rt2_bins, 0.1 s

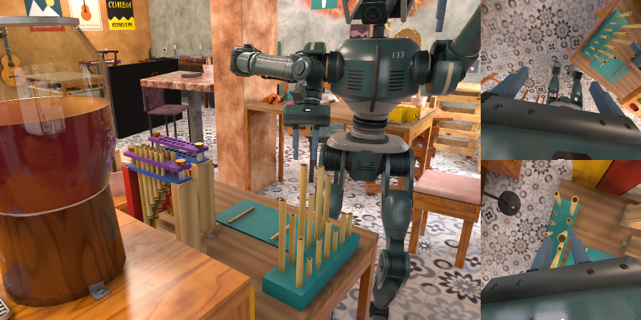R 585 -169 324, 38 4 -92, 12 -99 0, 32. L 492 162 612, 0 0 -100, 0 -100 0, 110. Base. Camera 1423 -69 615, -90 -28 -34, -29 96 -2

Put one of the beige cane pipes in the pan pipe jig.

0 128 128 123 128 128 128 181 128 128 128 128 128 128 0 128 128 128
